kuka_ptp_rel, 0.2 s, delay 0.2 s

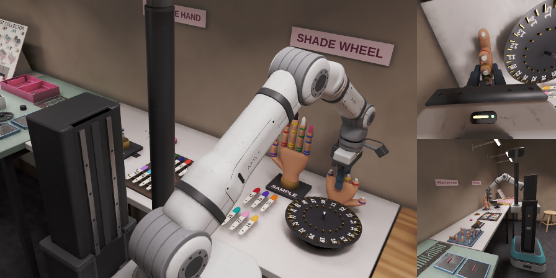R joints -77 48 77 0 55 -96, 205 634 895, 0 0 -100, -11 -99 0, 27. Torso joints 490. Base. Camera 373 -399 1558, -46 74 -49, 84 54 4

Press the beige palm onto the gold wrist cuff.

PTP_REL {A1 0.18, A2 -3.65, A3 -0.98, A4 0.02, A5 4.61, A6 2.30}
GRIP(0.0)
